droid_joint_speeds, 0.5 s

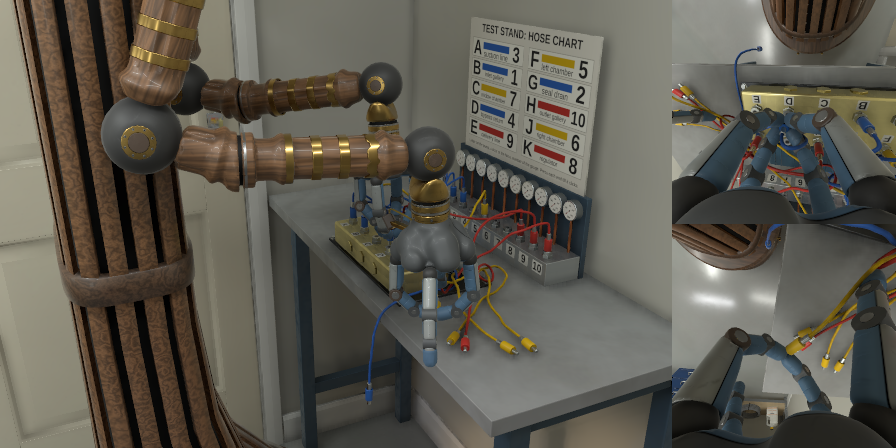R joints 8 -27 6 115 1 -84 21, 331 -335 900, 6 -4 -100, 82 -57 7, 0, tips 0 -8 162, 129 0 171, 0 9 162, -115 0 177. L joints -33 -7 -6 106 6 -93 -5, 385 -65 949, -1 -15 -99, -70 70 -11, 8, tips 0 14 177, 12 1 178, 0 -14 178, -15 0 178. Torso joints 678. Camera -202 -1204 1485, 35 86 -38, 92 -39 -3

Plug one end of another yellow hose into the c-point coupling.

[0.00, 0.00, 0.00, 0.00, 0.00, 0.00, 0.00, 1.00, 0.000, 0.000, 0.000, 0.000, 0.000, 0.000, 0.000, 0.000, 0.000, 0.000, 0.000, 0.000, 0.00, 0.00, 0.00, 0.03, 0.00, -0.04, 0.00, 1.00, 0.000, 0.000, 0.000, 0.000, 0.000, 0.000, 0.000, 0.000, 0.000, 0.000, 0.000, 0.000, 0.000]
